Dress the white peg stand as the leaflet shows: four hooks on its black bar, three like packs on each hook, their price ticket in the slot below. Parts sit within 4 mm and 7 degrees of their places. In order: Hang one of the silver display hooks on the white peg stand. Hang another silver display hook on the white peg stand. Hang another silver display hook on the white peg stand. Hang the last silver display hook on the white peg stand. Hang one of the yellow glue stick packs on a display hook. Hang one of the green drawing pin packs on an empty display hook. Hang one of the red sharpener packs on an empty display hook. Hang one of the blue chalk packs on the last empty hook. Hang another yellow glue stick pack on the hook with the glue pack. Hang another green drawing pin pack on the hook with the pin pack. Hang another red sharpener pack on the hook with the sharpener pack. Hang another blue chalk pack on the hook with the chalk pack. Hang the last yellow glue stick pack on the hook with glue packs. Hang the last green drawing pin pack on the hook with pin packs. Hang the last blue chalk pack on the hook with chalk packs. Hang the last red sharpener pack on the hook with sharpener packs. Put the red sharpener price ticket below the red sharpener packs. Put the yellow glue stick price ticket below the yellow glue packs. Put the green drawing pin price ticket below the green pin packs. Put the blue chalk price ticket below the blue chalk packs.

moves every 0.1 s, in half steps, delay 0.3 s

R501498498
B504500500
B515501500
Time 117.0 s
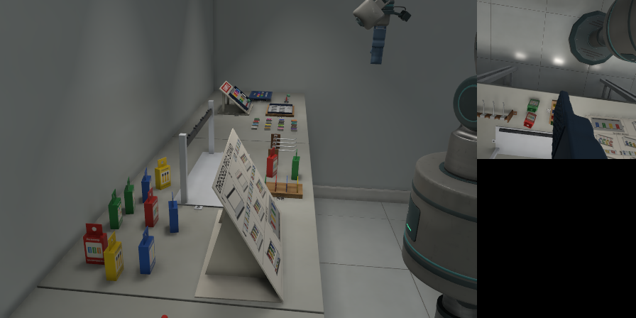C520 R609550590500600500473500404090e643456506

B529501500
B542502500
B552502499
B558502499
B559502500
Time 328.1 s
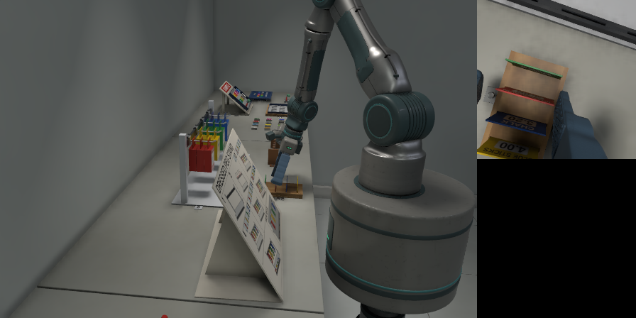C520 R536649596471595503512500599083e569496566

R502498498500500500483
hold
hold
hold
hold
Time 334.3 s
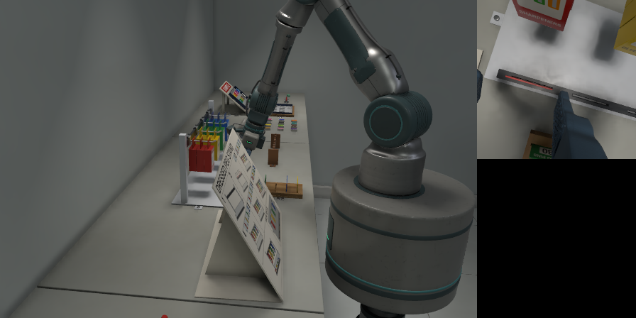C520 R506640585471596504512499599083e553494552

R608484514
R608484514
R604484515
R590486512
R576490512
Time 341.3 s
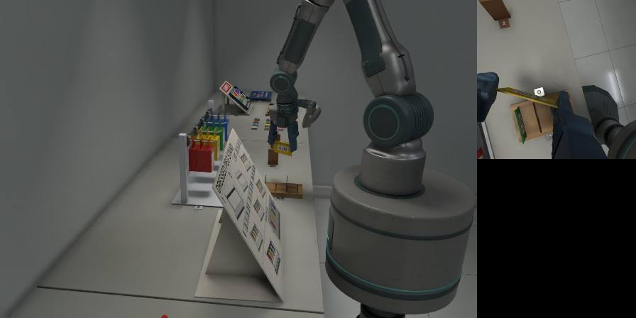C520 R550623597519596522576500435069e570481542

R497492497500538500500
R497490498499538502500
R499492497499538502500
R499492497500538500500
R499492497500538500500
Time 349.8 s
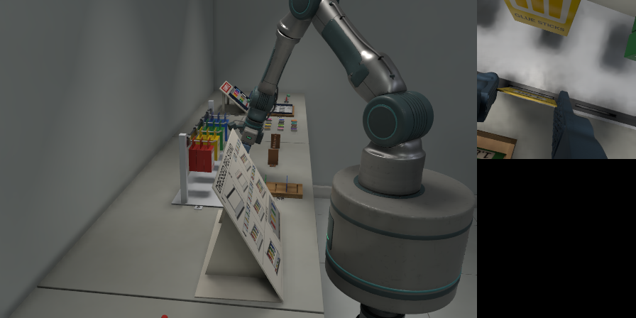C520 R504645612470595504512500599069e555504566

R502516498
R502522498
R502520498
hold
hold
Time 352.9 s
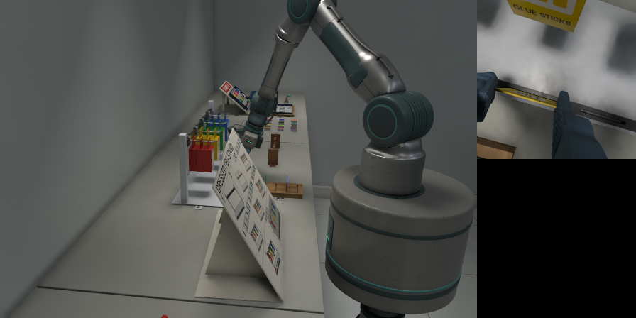C520 R504649611468595501511503599070e554507569

R500498498500500500512
hold
hold
R502496498
hold
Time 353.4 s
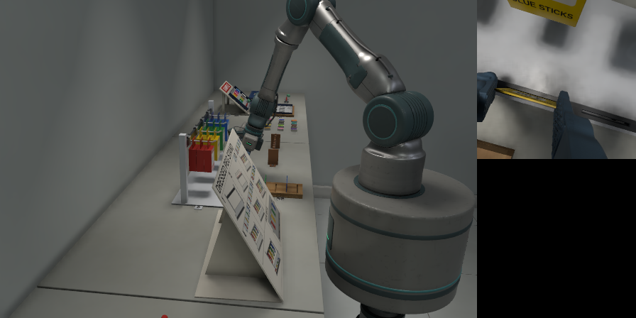C520 R504651611468595501511503599070e553508569

hold
hold
R502486500
R502472502
R508456499
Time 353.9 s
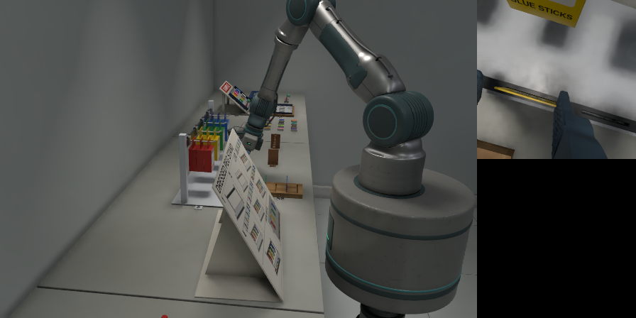C520 R504651611468595501511503599082e553508569

R515450492
R530452480
R545460470502502500500
R558466463504502498500
R565470458
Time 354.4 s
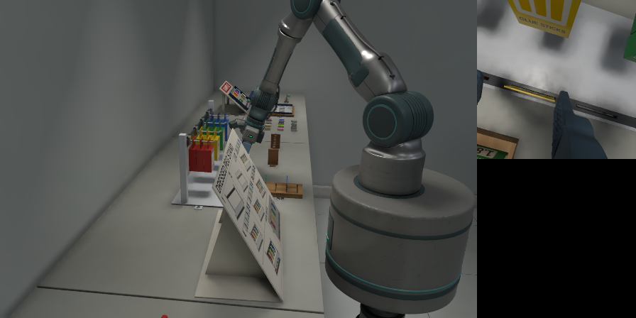C520 R505643611468595501511503599082e556502566

R562476460502500498500
R555482467502500496500
R543492471
R534506476
R523520485
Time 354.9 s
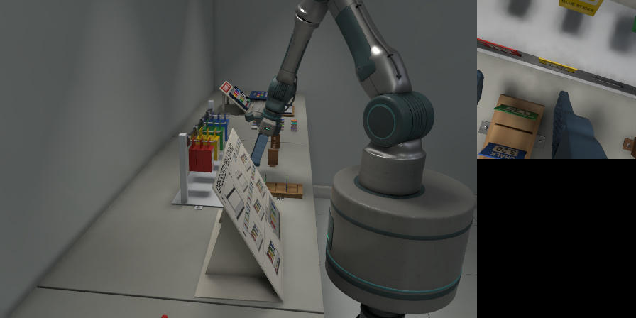C520 R518635602469595503512501599082e566491558

R511524493
R504516496
hold
R502498498
hold
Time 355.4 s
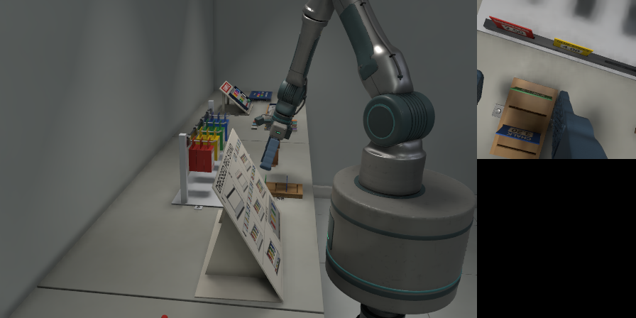C520 R527637597470595503512500599082e568490558

R502500498
R502512500
R502528500
R502542500
R502546498
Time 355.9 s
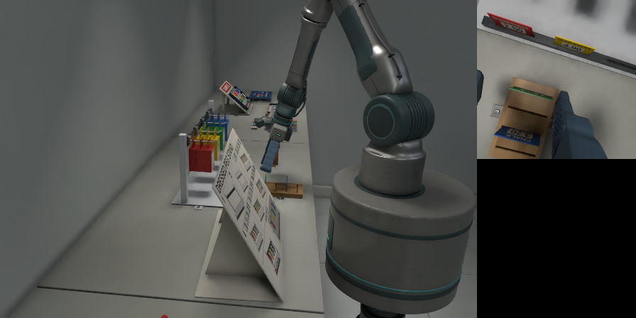C520 R528638597471596503512500599082e568491558

R502538496
R501526494
R501512494
hold
hold
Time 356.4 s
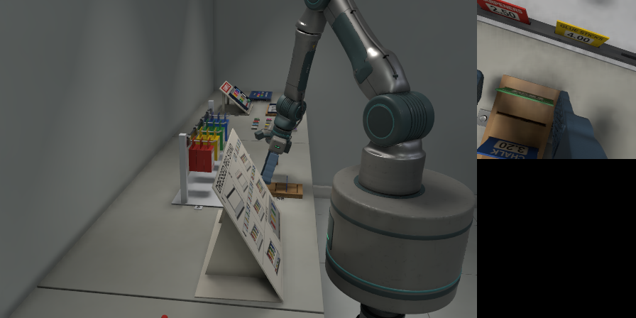C520 R528649597471596503512500599082e564498565

R502498496500502502483
hold
R502498498500500500500
hold
hold
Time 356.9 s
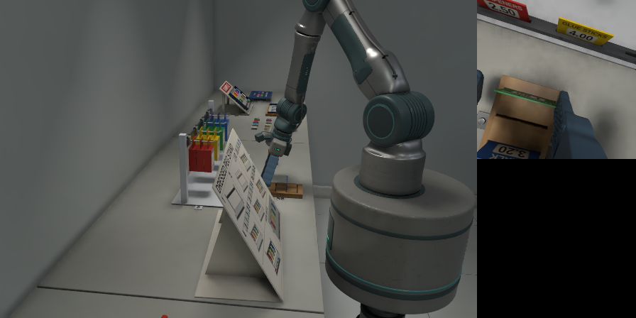C520 R528650597470595504513500599082e563499566

hold
R502482498500500500495
R500466500
R499454506
R494454517
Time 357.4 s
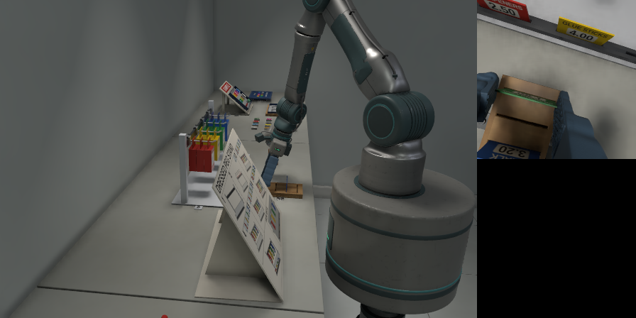C520 R528650597470595503512500599069e563499566

R490466533
R484480550
R478488567
R473488578
R470488586
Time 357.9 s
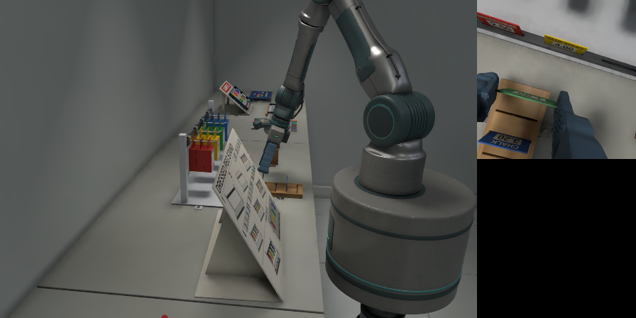C520 R526640601470595503512500599069e566494562

R467488591
R470490584
R476492569
R481500555
R483510540
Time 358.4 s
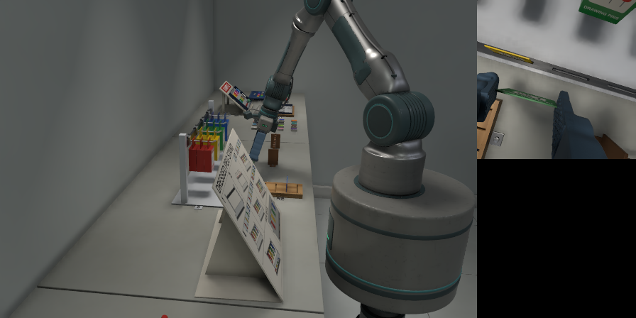C520 R518638625471596502512501599069e565501570

R485522524
R491524509
R496514500
R500502498502500500500
hold
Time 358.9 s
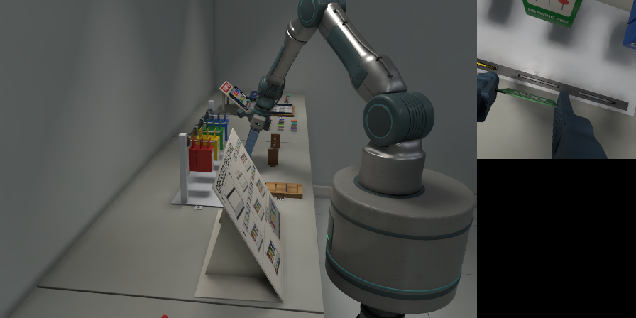C520 R513641637471596503512501599069e562510576

hold
R492500499
R480502500500500502500
R478506499
R482508498500500502500
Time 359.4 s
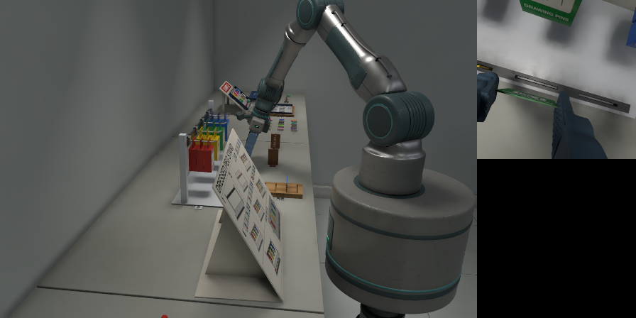C520 R512643638471596504512500599069e561511577

R492510497
R498512498
R502514498
R502516498
R502514498
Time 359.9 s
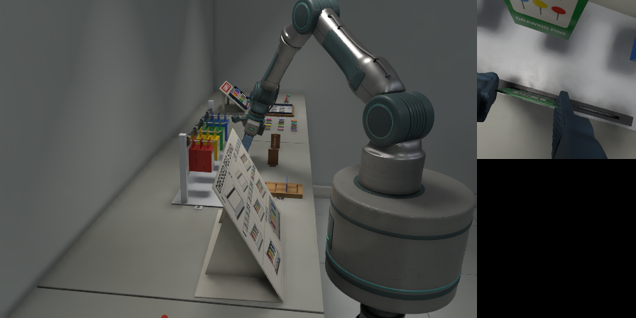C520 R507646638470595503512500599069e559514578

R502516498
hold
R502500498500500500500
hold
hold
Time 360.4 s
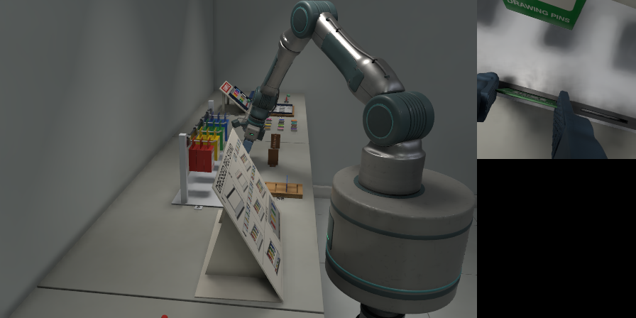C520 R507650638470595503512500599069e558517580

R502498498500500500514
hold
hold
hold
hold
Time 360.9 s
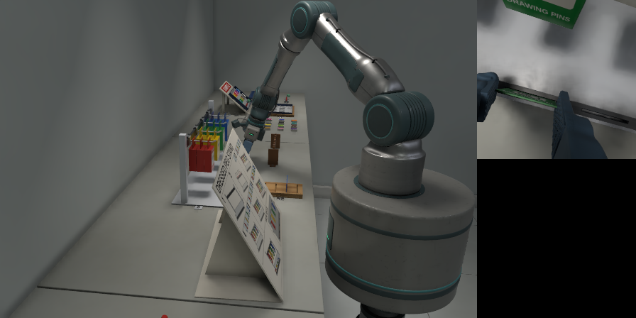C520 R508650638469595503512501599075e558517580

hold
R500484500
R502468502
R508450497
R514440486
R526442469
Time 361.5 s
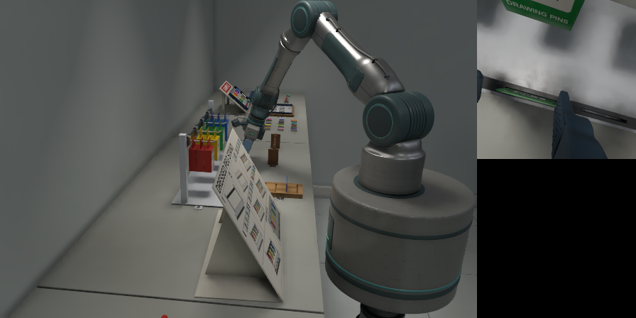C520 R507649638470595503512501599083e558517580

R538446453
R551446441
R562446430
R569454423500500498500
R571466417
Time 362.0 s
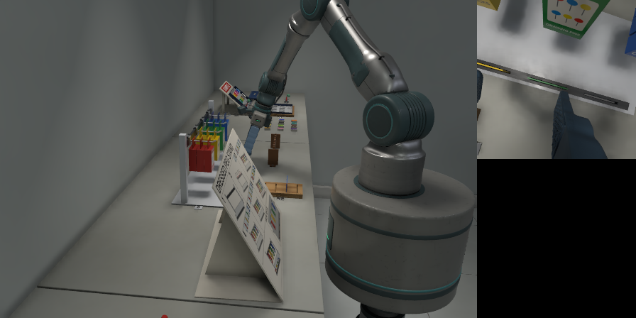C520 R514635631469595504513500599083e563505572

R572486415
R575504417
R569516423
R558522433
R546528446
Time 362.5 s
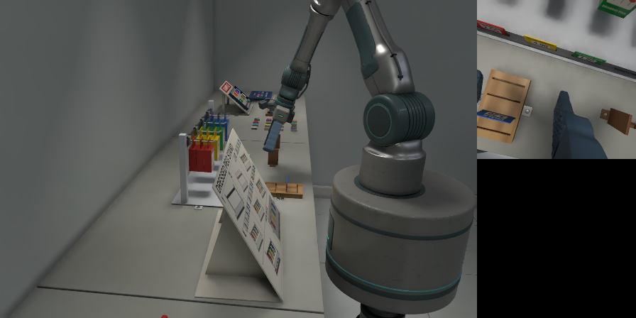C520 R530626612470595504513499599083e574488558

R535534457
R521536475
R511532489
R503518494
hold
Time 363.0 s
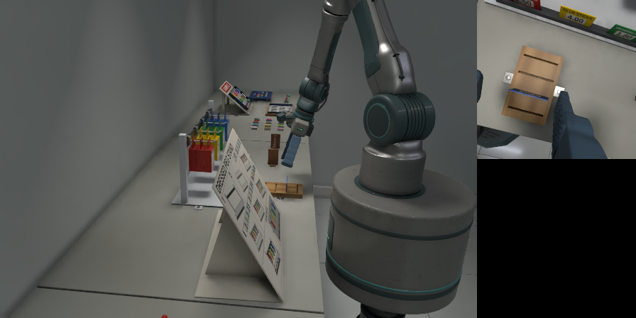C520 R545634596470595504513500599083e579485556

R501498496
hold
R502502498
R502514498
R502530498
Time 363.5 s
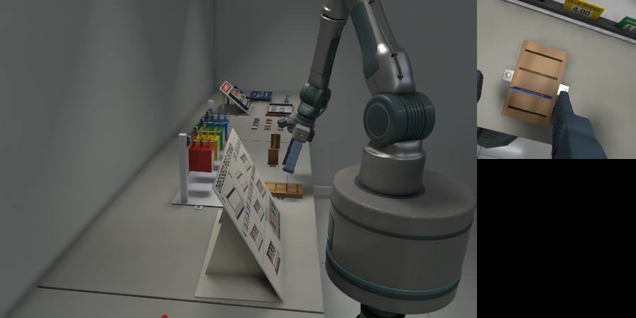C520 R546637595470595503512500599083e578488559

R502542498
R500546498
R500538496
R501528492502500500500
R501514494
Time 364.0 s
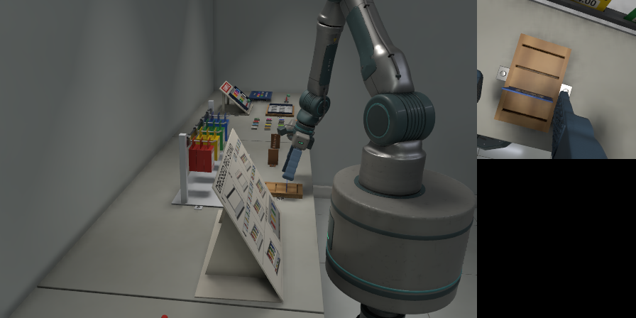C520 R546645595470595503512501599083e576492564

hold
hold
hold
R502498498500500500483
hold
hold
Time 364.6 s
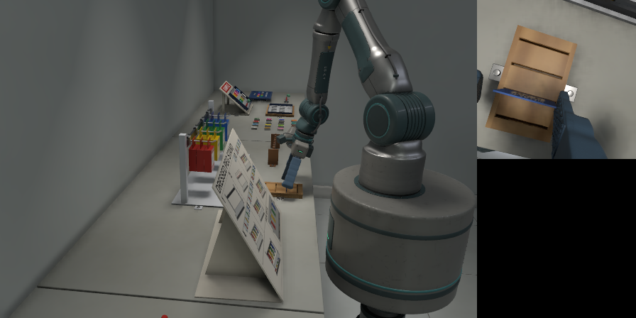C520 R545651594471595504512500599083e573497569

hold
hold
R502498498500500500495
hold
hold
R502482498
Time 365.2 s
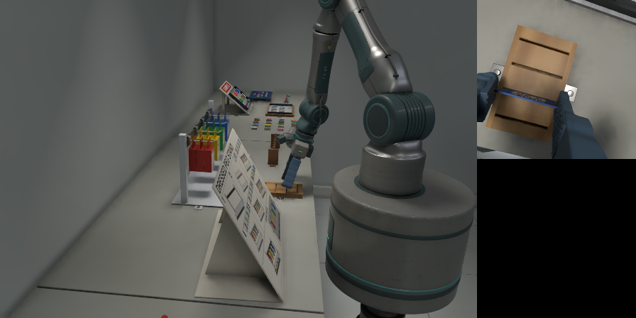C520 R545651594471596504512500599069e573497569

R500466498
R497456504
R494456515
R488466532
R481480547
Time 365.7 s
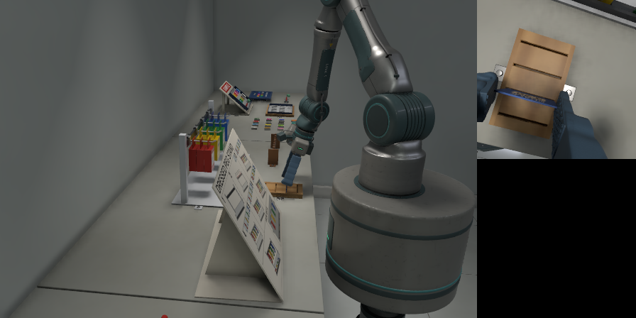C520 R545647594471595504512500599070e575494567

R475490559
R470492572
R466492585502500500500
R463492591
R459490596
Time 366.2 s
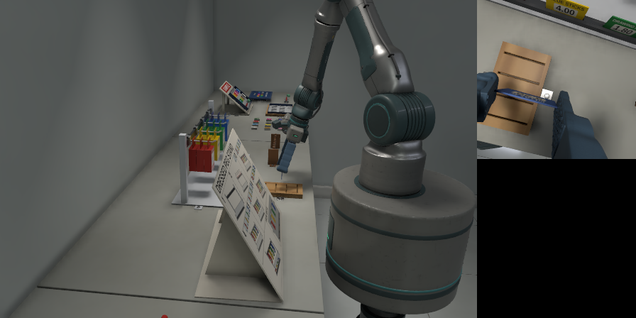C520 R541640605471596503512500599069e575493565

R459490597
R461490595
R461492595
R461492593
R462492589502500500500
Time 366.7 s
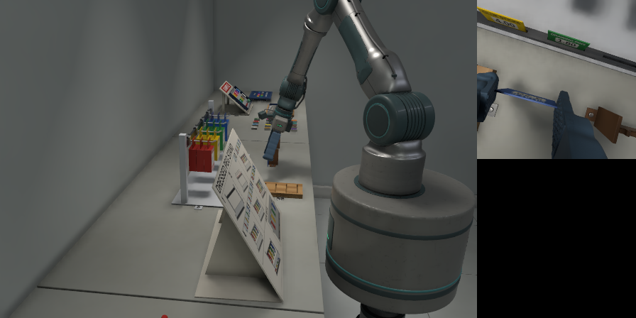C520 R532639627471596503512500599069e571502574

R467492578
R472494568
R476502551
R480514539
R486522522
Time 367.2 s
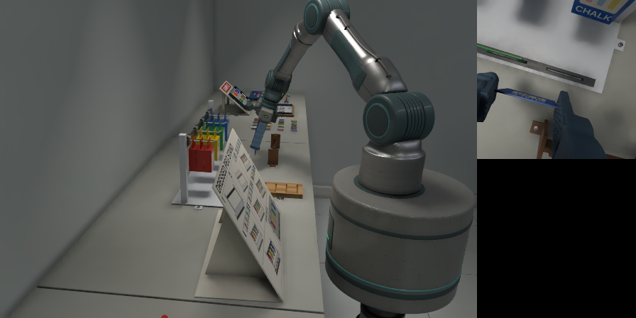C520 R520638655472596503512500599069e567516584

R493524509
R498514500
hold
hold
hold
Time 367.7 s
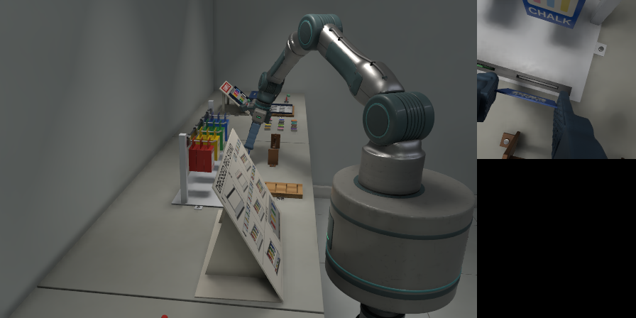C520 R515642665472596503512500599069e564527589

hold
R490500499
R480502500500500502500
R478506501502500504500
R482508500
R490510497
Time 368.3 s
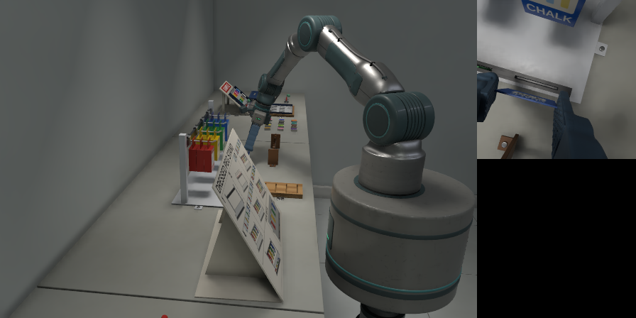C520 R515643665471596504512500599069e564528589

R498512498
R502514498
R504514498
R502514498
R502512498
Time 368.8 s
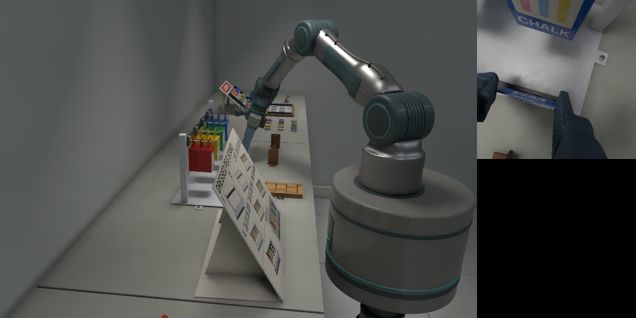C520 R510647665470595505512499599069e562531590

R500506498
hold
hold
R502498498500500500514
hold
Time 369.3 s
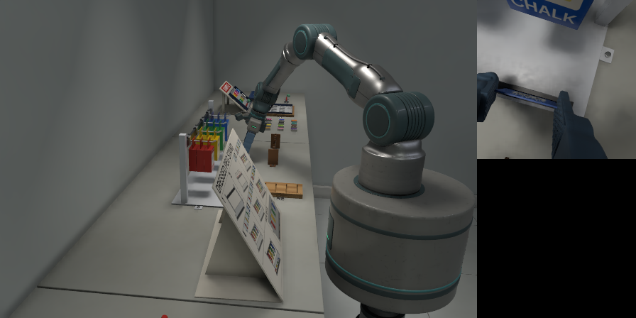C520 R511651665470595505512499599069e561534591

hold
hold
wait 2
R502484500
R502470502
R504454498
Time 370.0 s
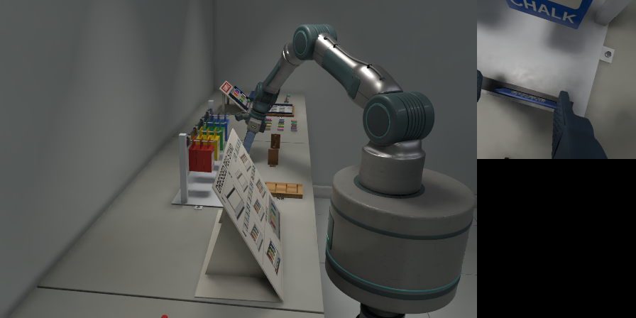C520 R511651665470595504512499599083e561534591

R505446487500500502500
R511444471501500510500
R517444454502500518500
R521444439503500526500
R524444429504500532500
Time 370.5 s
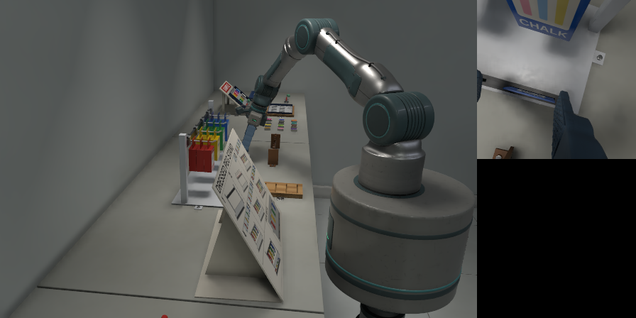C520 R511643665469595505512499599083e563528589

R526444425502498536500
R526442423502498536500
R524442423502498538500
R526442423502498538500
R526442423504498536500
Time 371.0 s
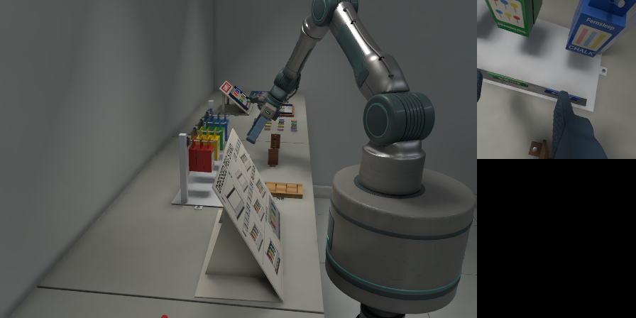C520 R516630651450586508513499599083e573507579

R524442425504498534500
R522448434501498528500
R519458446500498520500
R516470456
R513482465498498504500
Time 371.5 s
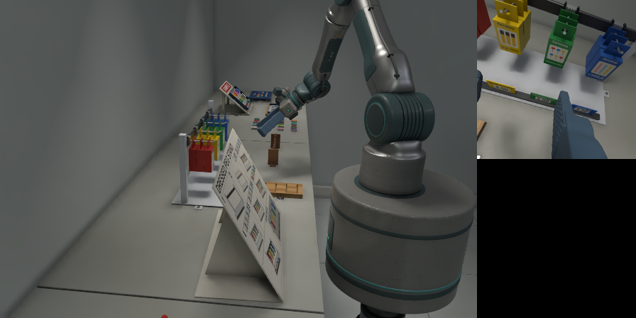C520 R523615631425565510513499599083e585494569

R508498475
R507512485
R503512494500500500500
hold
hold
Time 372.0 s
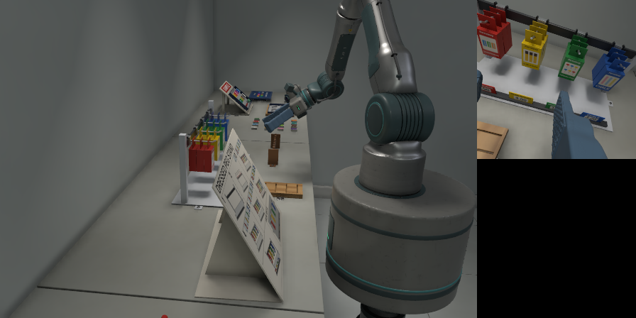C520 R527607619418556510512500599083e589489564

hold
hold
hold
hold
hold
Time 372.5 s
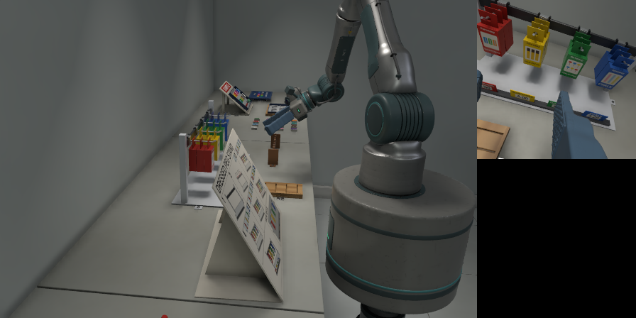C520 R527609618418556510512500599083e589490565

hold
hold
hold
hold
hold
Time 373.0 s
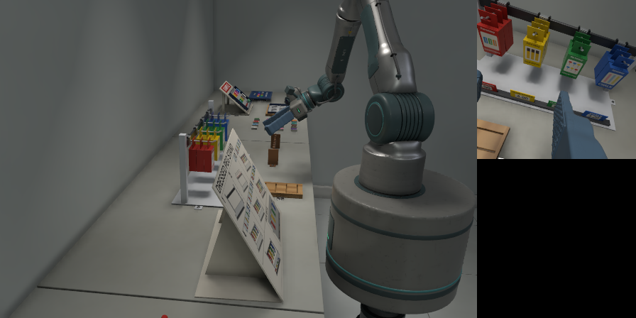C520 R527609618418556510512500599083e589490565

done
